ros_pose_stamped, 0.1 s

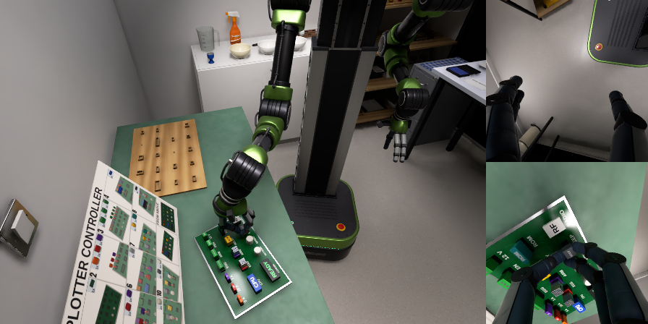R 622 -327 890, -2 20 -98, -24 95 20, 0, tips 0 -9 144, 12 15 146, -12 1 145. L 164 221 832, 37 0 -93, -93 0 -37, 126, tips 0 75 145, 12 -74 147, -12 -74 147. Base. Camera 1067 -228 1594, -71 -13 -69, -14 99 -4
right_pose: {position: {x: 0.6223, y: -0.3268, z: 0.8901}, orientation: {x: -0.121, y: 0.987, z: 0.103, w: 0.002}}
right_gripper: {position: 0.0002}
right_thumb: {thumb_x: 0.0000, thumb_y: -0.0094, thumb_z: 0.1440}
right_index: {index_x: 0.0115, index_y: 0.0147, index_z: 0.1458}
right_middle: {middle_x: -0.0115, middle_y: 0.0013, middle_z: 0.1446}
left_pose: {position: {x: 0.1642, y: 0.2209, z: 0.8320}, orientation: {x: -0.694, y: 0.695, z: -0.132, w: 0.131}}
left_gripper: {position: 0.1261}
left_thumb: {thumb_x: 0.0000, thumb_y: 0.0752, thumb_z: 0.1454}
left_index: {index_x: 0.0115, index_y: -0.0741, index_z: 0.1465}
left_middle: {middle_x: -0.0115, middle_y: -0.0741, middle_z: 0.1465}
base: {forward: 0.0000, left: 0.0000, turn_left: 0.000}

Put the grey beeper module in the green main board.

right_pose: {position: {x: 0.6223, y: -0.3269, z: 0.8862}, orientation: {x: -0.121, y: 0.987, z: 0.103, w: 0.002}}
right_gripper: {position: 0.0000}
right_thumb: {thumb_x: 0.0000, thumb_y: 0.0110, thumb_z: 0.1332}
right_index: {index_x: 0.0115, index_y: -0.0122, index_z: 0.1312}
right_middle: {middle_x: -0.0115, middle_y: -0.0044, middle_z: 0.1418}
left_pose: {position: {x: 0.1640, y: 0.2210, z: 0.8321}, orientation: {x: -0.694, y: 0.695, z: -0.131, w: 0.132}}
